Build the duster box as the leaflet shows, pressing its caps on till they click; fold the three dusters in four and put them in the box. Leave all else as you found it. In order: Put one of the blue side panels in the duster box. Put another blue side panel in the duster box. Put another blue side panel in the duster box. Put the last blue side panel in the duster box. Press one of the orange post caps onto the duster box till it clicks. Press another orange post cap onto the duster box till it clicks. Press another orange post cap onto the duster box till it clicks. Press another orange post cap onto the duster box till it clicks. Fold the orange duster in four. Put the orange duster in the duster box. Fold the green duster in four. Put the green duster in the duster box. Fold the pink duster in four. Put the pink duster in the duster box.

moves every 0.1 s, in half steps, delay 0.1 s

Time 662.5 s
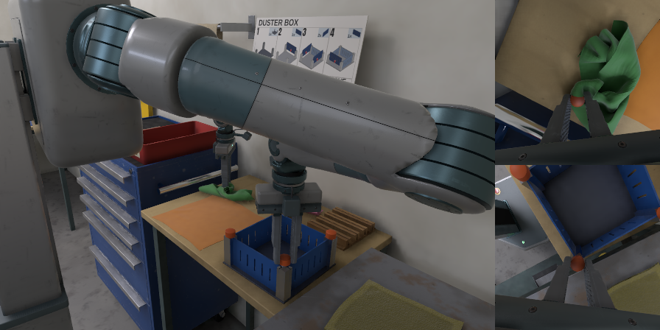C522 R522625415500600500600500509025e554538339 L480647563501600500483500401025e406541582

hold
R498498501 L497498499
hold
hold
R497500499
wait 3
R499500498
R498500497
R498502497
R498504497
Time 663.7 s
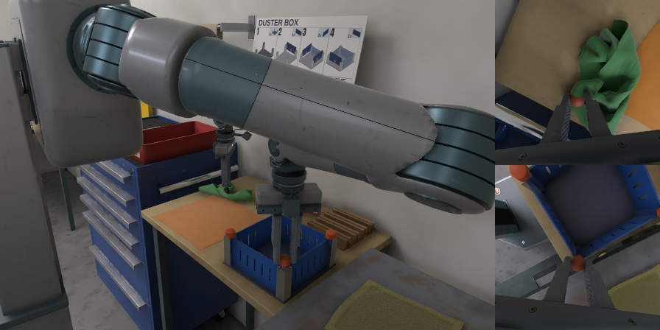C522 R522625415500600500600500509025e554538339 L480647563501600500483500401025e406541582

R499506498
R499506498
R499506498
R497506499
R497508499
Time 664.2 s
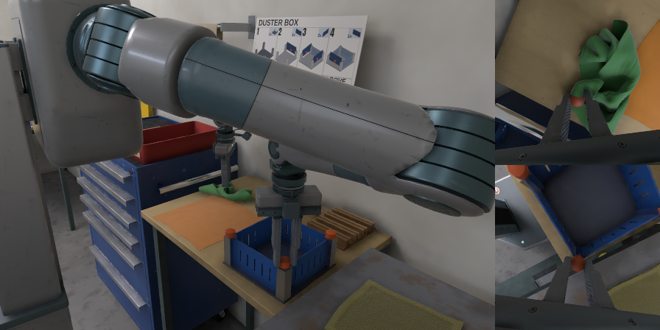C522 R522627414500600500600500509025e554539339 L480647563501600500483500401025e406541582

R497506499
R497504499
R497502499
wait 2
R497504499
R497506499
R497508499
R497510499
R497514499
R497516499
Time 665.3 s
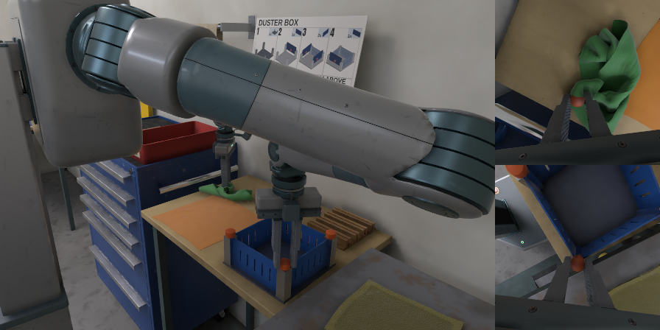C522 R522628414500600500600500509025e554539339 L480647563501600500483500401025e406541582

R497518499
R497520499
R497522499
R497522499
R496520498
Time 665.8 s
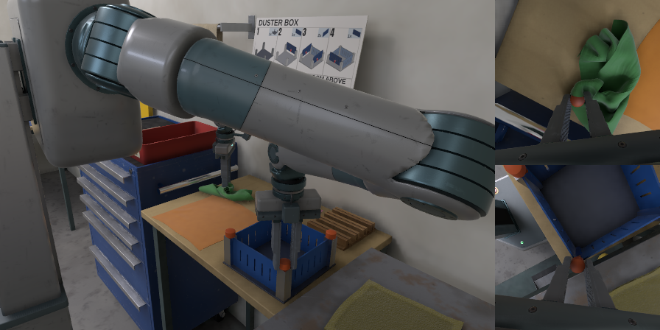C522 R522629415500600500600500509026e554540339 L480647563501600500483500401025e406541582

R496518498
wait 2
R498516497
R498514497
R498510497 L500498500
R498506497
R498502497
R498498497
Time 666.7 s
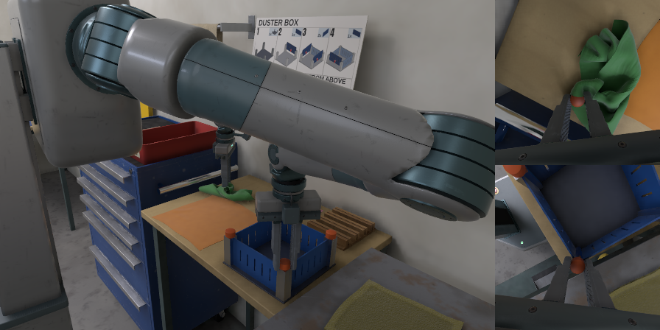C522 R522629415500600500600500509025e554540339 L480647563501600500483500401025e406541582

R496496498
R497494499
R497494499
hold
hold
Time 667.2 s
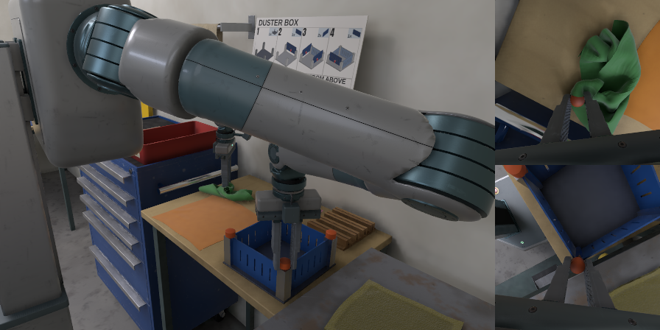C522 R522629415500600500600500509025e554540339 L480647563500600500483500401025e406541582

hold
R499496498
R499494498
R499490498
R499488498
R499488498
hold
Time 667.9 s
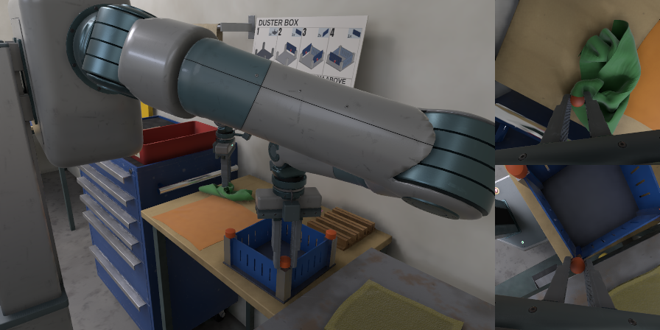C522 R522628414500600500600500509025e554540339 L480647563501600500483500401025e406541582

R497498499
R497502499
R497506499
R497508499
R497508499
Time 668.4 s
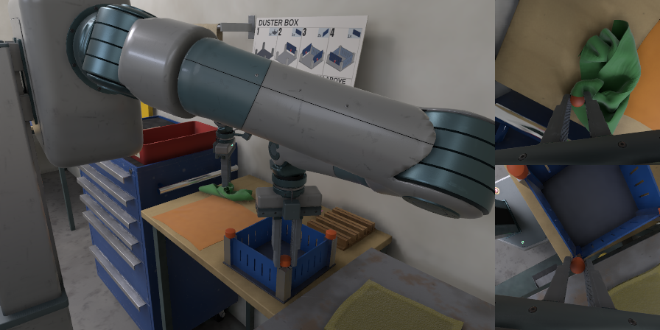C522 R522627414500600500600500509025e554539339 L480647563501600500483500401025e406541582

R499508498e503498505
R499506498
R499504498
hold
hold
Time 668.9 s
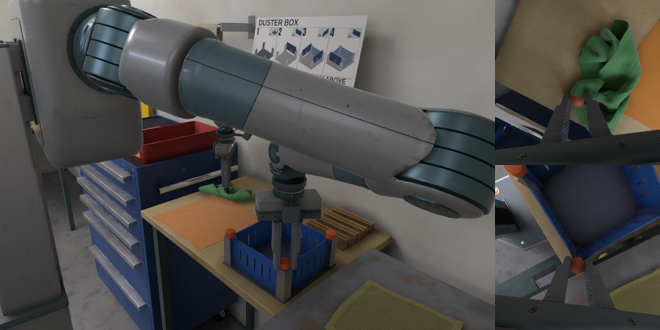C522 R522629414500600500600500509025e554540339 L480647563501600500483500401025e406541582

hold
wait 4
R497500499500500500510
R497500499500500500508
hold
R499498498
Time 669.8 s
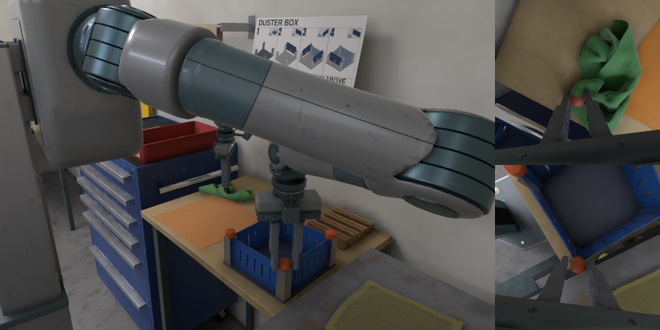C522 R522629414500600500600500509033e554540339 L480647563501600500483500401025e406541582

R499494498500500500505
R499486498
R499478498
R497472499
R497472499
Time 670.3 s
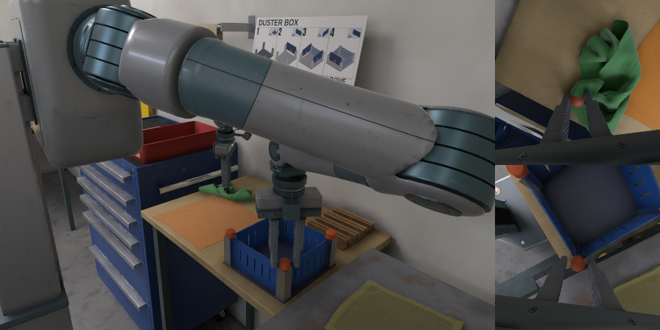C522 R522627414500600500600500509038e554539339 L480647563501600500483500401025e406541582

R497478499
R497486499
R499492498
hold
hold
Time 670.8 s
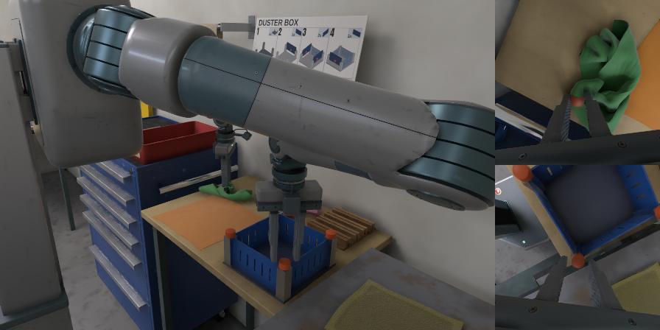C522 R522624414500600500600500509038e554537339 L480647563501600500483500401025e406541582

R497498499500500500479
hold
hold
hold
R499500498500500500483
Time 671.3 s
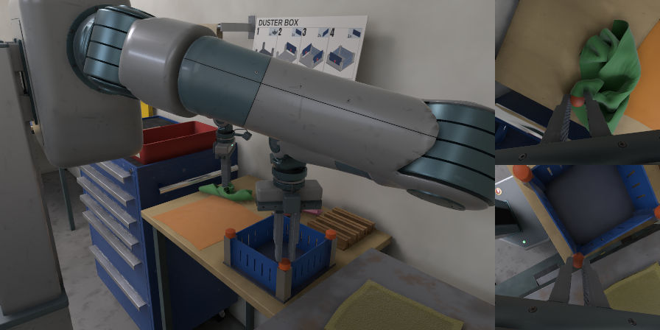C522 R522623414500600500600500509017e554537339 L480647563501600500483500401025e406541582

hold
hold
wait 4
R498502501
R498504501
R497508499
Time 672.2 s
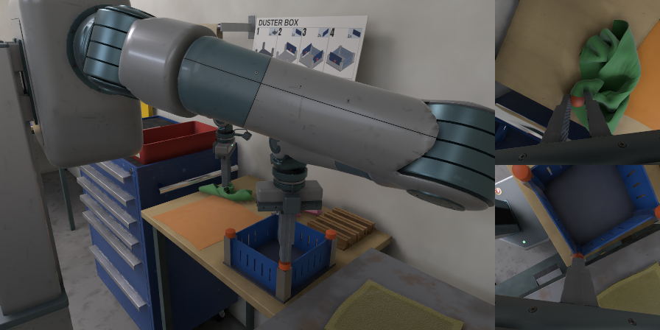C522 R522624414500600500600500509000e554537338 L480647563501600500483500401025e406541582

R499508498
R499508498
R497506499
R497506499
hold
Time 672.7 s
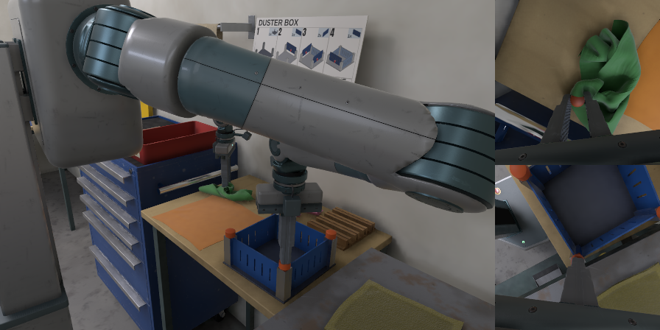C522 R522625414500600500600500509000e554538339 L480647563501600500483500401025e406541582

hold
R497508499
R497510499
R496512498
R496516498
R496518498500500500500
R496522498
R499524498
R499526498
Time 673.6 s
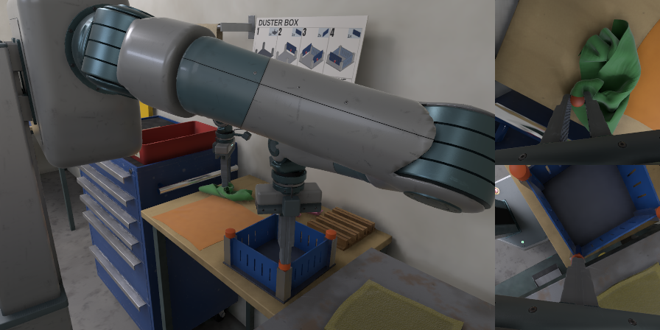C522 R522625414501600500600499509000e554538339 L480647563501600500483500401025e406541582

R497528499
R497532499
hold
R497534499
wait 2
R497530499
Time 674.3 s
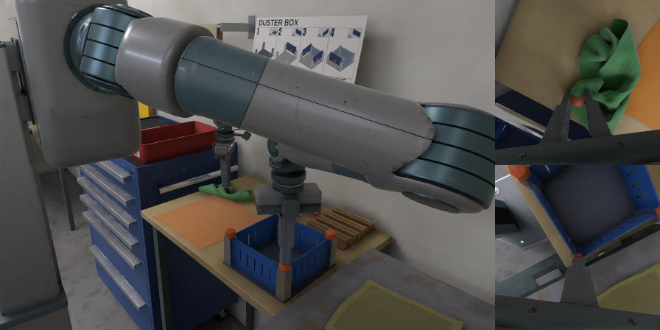C522 R522625414501600500600499509000e554538339 L480647563501600500483500401025e407541582

R497524499
R497516499
R497508499501500502510
R497500499501500502508
R493494497501500502522
R492492498
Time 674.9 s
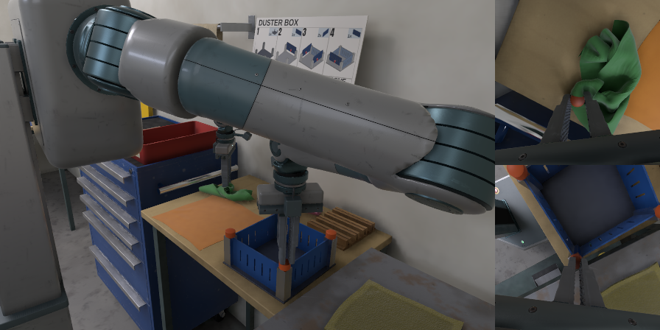C522 R523625415500600500600500509009e554538339 L481647563500600500483500401025e406542582

hold
hold
hold
hold
R499500498500500500510
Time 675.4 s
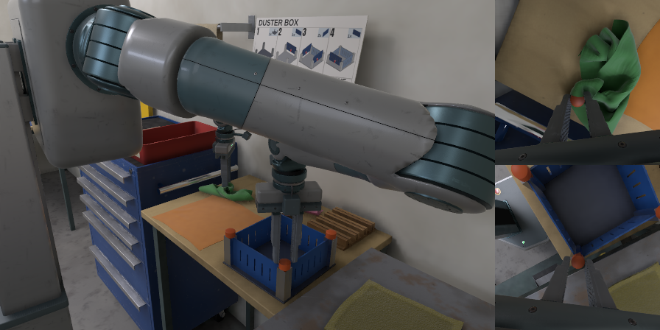C522 R522624414500600500600500509028e554538338 L480647563501600500483500401025e406541582

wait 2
R497500499
R497502499
R497508499
R497512499
R499516498
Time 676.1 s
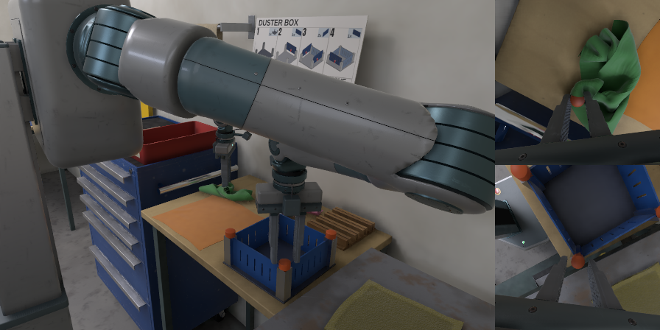C522 R522625414500600500600500509038e554538338 L480647563501600500483500401025e406541582

R500514500
R500510500
hold
R497502499
R497500499500500500496
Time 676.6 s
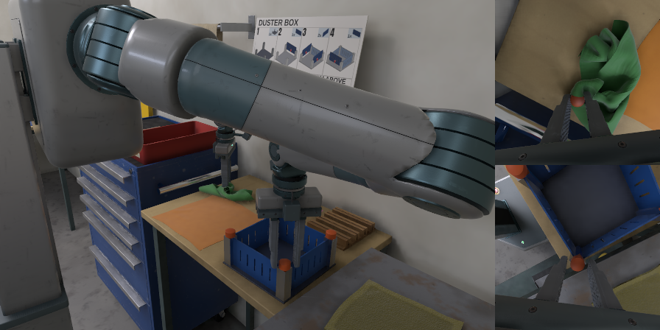C522 R522628414500600500600500509038e554539339 L480647563501600500483500401025e406541582

hold
hold
hold
R499500498500500500478
hold
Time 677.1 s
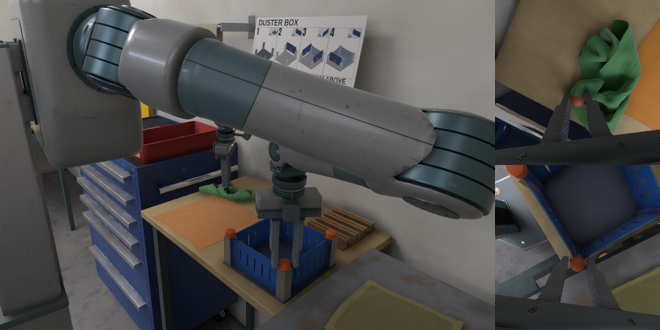C522 R522628414500600500600500509034e554540339 L480647563501600500483500401025e406541582

hold
hold
R497500499500500500490
R497500499500500500490
R497500499500500500490
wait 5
R497498499
hold
R497496499
hold
hold
R497494499
hold
hold
L497490499500496500500
L498476501500492500500
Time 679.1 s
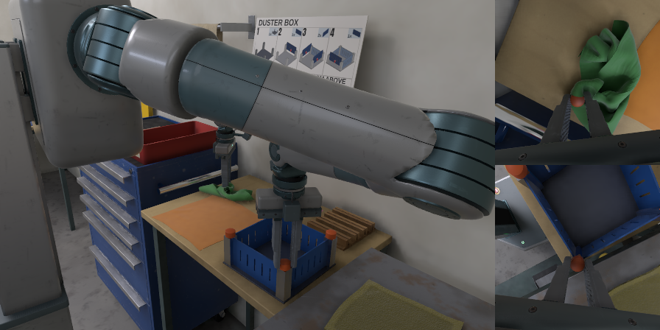C522 R522628414500600500600500509025e554540339 L480647563500600500483500401025e406541582

R497496499 L499454503501484497500e493474507
R497496499500500500508 L499432503501476494500
L499412506503468493500
R497496499500500500510 L498396508504462492500
L498388508504460492500
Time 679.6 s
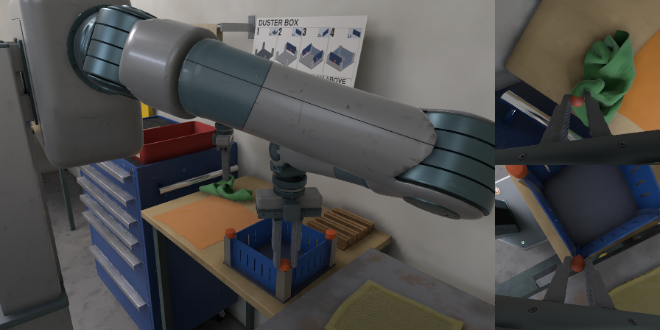C522 R522628414500600500600500509025e554540339 L481637564503600501496502400025e403536584

R499500498500500500506 L498388508504458492500
R499498498 L502394506503458491500
R499496498 L502402506503458491500
R499490498 L502410503502458489500
R499488498 L502418503503456486500
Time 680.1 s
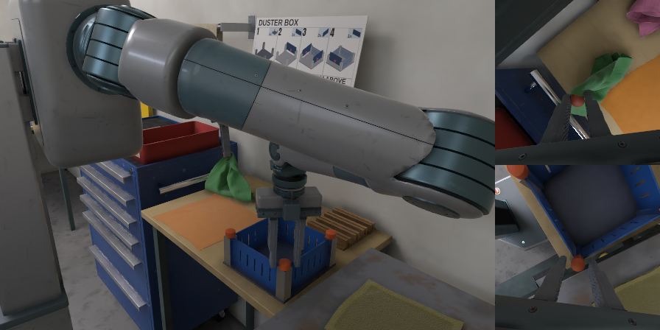C522 R522627415500600500600501509041e554539339 L481615566508599506526504404025e396527586

R499484498 L501424502501456484500e482470502
R497484499 L501428502500456486500
R497482499 L501428502500458486500
R499484498 L502430503500458486500
R499482498 L501430502500456486500
